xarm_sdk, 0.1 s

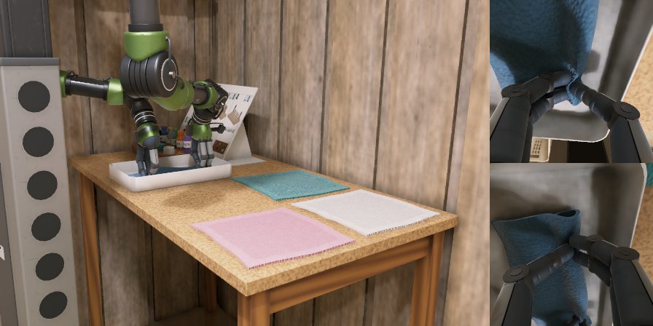R 410 -1 834, 0 -2 -100, -16 -99 2, 0, tips 0 -6 142, 12 7 144, -12 8 144. L 240 25 831, 0 1 -100, -17 -99 -1, 0, tips 0 6 142, 12 -9 145, -12 -9 145. Base. Camera -479 -1083 1167, 69 69 -22, 71 -71 1
right.set_servo_cartesian([410.3, -0.9, 833.8, 179.1, 0.0, -9.3])
right.set_gripper_position(0)
right.move_thumb(0.0, -5.8, 141.9)
right.move_index(11.5, 6.6, 144.0)
right.move_middle(-11.5, 8.2, 144.3)
left.set_servo_cartesian([240.3, 25.4, 831.4, -179.3, 0.2, -9.7])
left.set_gripper_position(0)
left.move_thumb(0.0, 6.2, 142.2)
left.move_index(11.5, -9.0, 144.7)
left.move_middle(-11.5, -9.0, 144.8)
base.move(0.0, 0.0, 0.0)

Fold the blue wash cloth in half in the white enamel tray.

right.set_servo_cartesian([410.3, -0.4, 834.2, 179.1, 0.0, -9.3])
right.set_gripper_position(198)
right.move_thumb(0.0, -24.3, 145.4)
right.move_index(11.5, 23.2, 146.5)
right.move_middle(-11.5, 22.9, 146.5)
left.move_thumb(0.0, -2.6, 138.2)
left.move_index(11.5, -1.2, 141.5)
left.move_middle(-11.5, -1.0, 141.7)
base.move(0.1, -0.1, 0.0)
